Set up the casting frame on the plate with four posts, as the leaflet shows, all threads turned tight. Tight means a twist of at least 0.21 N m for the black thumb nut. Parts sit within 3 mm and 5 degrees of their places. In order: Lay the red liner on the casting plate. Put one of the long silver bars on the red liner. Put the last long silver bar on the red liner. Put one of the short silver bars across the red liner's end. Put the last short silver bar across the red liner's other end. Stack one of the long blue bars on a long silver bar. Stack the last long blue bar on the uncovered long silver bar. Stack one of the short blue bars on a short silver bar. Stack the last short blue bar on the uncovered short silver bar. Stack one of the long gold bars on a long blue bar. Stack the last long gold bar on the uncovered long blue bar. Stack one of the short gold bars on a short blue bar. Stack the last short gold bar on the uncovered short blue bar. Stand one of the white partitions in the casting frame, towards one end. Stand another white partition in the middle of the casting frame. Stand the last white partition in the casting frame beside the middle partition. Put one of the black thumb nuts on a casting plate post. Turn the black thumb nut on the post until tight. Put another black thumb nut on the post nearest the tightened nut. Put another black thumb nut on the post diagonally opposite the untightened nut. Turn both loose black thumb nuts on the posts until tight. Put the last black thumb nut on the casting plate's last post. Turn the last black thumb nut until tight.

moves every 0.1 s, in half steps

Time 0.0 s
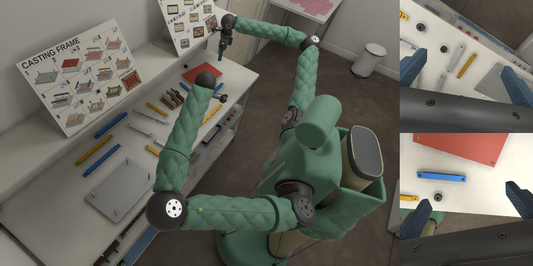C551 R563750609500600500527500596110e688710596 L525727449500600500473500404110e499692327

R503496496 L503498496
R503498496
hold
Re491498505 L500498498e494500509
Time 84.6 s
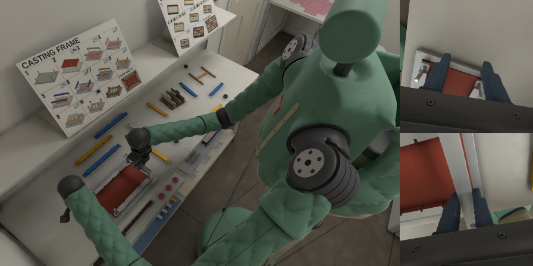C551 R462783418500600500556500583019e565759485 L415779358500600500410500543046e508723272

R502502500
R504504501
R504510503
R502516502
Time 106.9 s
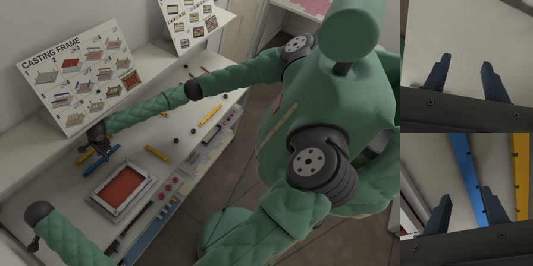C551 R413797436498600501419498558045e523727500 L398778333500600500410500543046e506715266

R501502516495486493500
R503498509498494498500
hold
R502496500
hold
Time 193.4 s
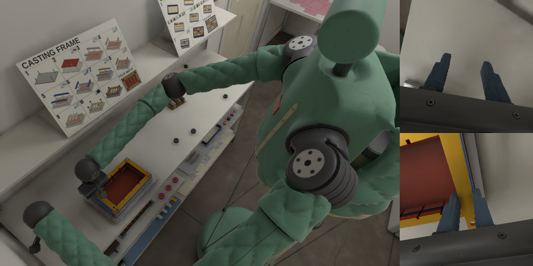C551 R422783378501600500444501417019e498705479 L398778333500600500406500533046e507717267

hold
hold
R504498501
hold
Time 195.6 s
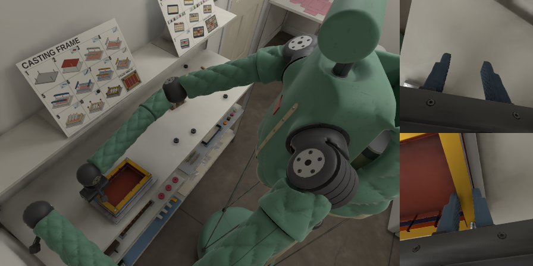C551 R422792379500600500444501417019e500708476 L398778333500600500406500533046e507717267

hold
R504500503500500500500
R504500503500500500510
R504500503500500500500
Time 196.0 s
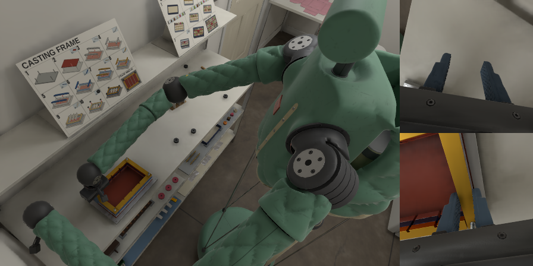C551 R422792379500600500444500417019e500708476 L398778333501600500406501533046e506717267

R502500502500500500507
R502498500
R504494501
R504484503500500500505
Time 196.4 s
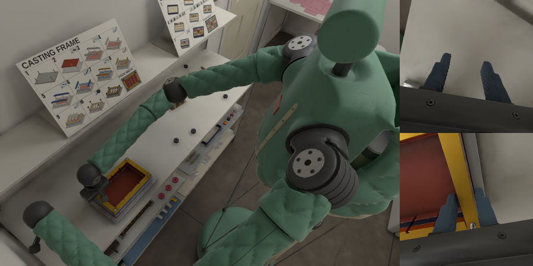C551 R422792378500600500444500417026e500708476 L398778333501600500406501533046e507717267

R503474507500502500507
R511466516500508500500
R521462532502518502500
R532460552502530502500
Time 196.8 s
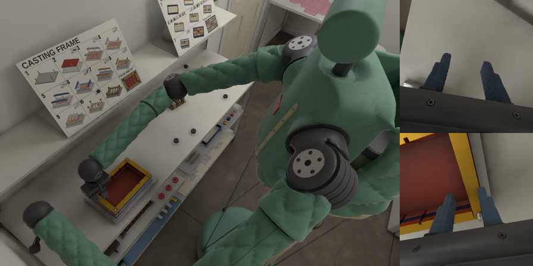C551 R423787381500600500440500420033e500707482 L398778333501600500406501533046e507717267

R542460572502540502500e521500569
R555472593502550502500
R561484602502558502500
R566492611501564504500
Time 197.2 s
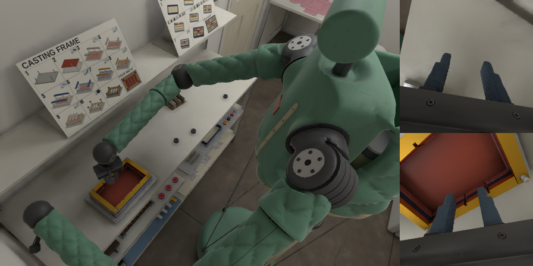C551 R434780400498600502415499448033e509709502 L398778333501600500406501533046e507717267

R568494613501564504500
R566498611501564504500
R566502613501564504497
R566504613501564506500
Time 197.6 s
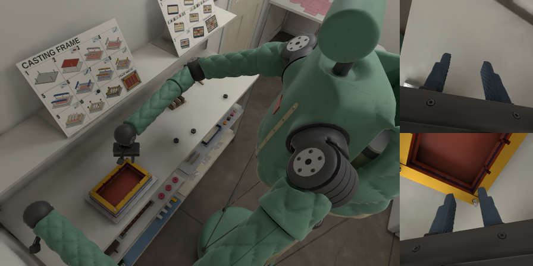C551 R447779421495600504401496489033e527713524 L398778333501600500406501533046e507717267

R566506611501564506500e582508577
R568508613499564506500e586504578
R566508611499562506500
R566510613499564508500
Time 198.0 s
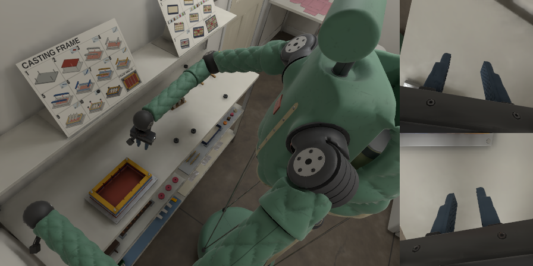C551 R462782448493600507409491541030e547714542 L398778333501600500406501533046e507717267

R568510613499564508500
R566512611499562508500
R566512613498564510500
R566512613498564510500
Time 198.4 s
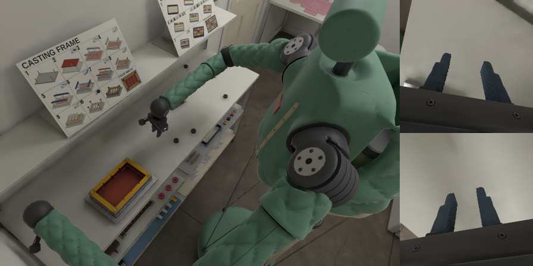C551 R475784470490599509435487575030e571712557 L398778333500600500406500533046e506717267

R564512609496562510497e591468550
R566512611496564510500e591460550
R566512611496564511500e589456546
R566514609496562511500
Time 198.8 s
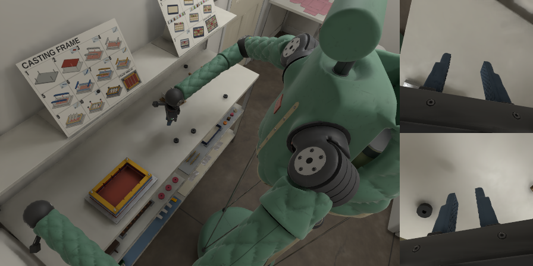C551 R490787497487599512484486598027e592703569 L398778333501600500406501533046e506717267

R566512611496562511500
R566512609496562511500
R565514607494562513500
R563516606494560513500
